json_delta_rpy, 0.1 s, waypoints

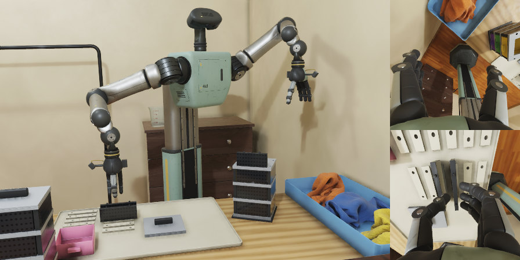R 116 -579 117, 0 1 -100, -83 55 0, 18, tips 0 -18 145, 23 17 147, 0 17 146, -23 17 147. L 481 202 446, 0 0 -100, 0 -100 0, 126, tips 0 76 145, 23 -74 147, 0 -74 147, -23 -74 147. Base. Camera 1373 -1314 607, -71 68 -17, 69 72 -3

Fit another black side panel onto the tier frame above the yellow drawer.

{"right": {"position": {"x": -2.2, "y": -3.2, "z": -12.6}, "rotation": {"roll": -0.2, "pitch": 0.1, "yaw": 0.1}, "thumb": {"thumb_x": 0.0, "thumb_y": -0.4, "thumb_z": 0.1}, "index": {"index_x": 0.0, "index_y": -0.3, "index_z": 0.6}, "middle": {"middle_x": 0.0, "middle_y": 0.1, "middle_z": 0.0}, "ring": {"ring_x": 0.0, "ring_y": 0.3, "ring_z": -1.1}}, "left": {"position": {"x": 0.2, "y": -0.7, "z": -1.0}}, "base": {"forward": -0.3, "left": -0.3, "turn_left": 0.0}}
